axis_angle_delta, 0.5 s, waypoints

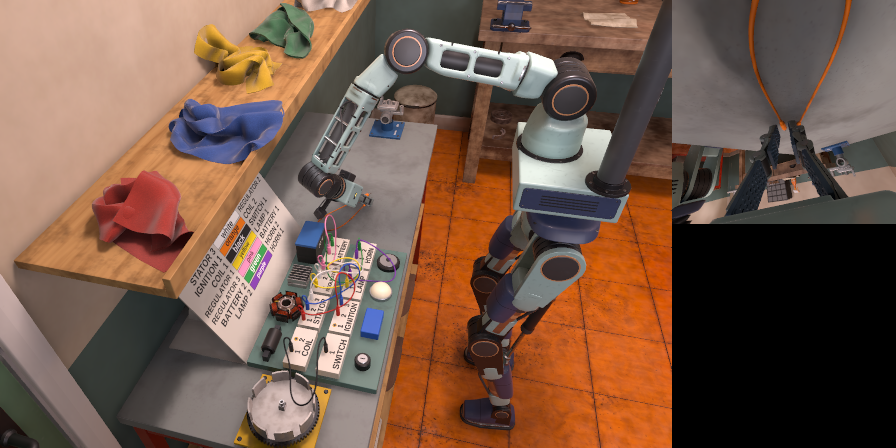R 480 1 826, -28 -67 -69, 92 -38 0, 18. Base. Camera 244 1104 1721, 21 -72 -66, -97 -25 -3

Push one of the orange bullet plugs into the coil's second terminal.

position: 0.0 -0.2 -0.3
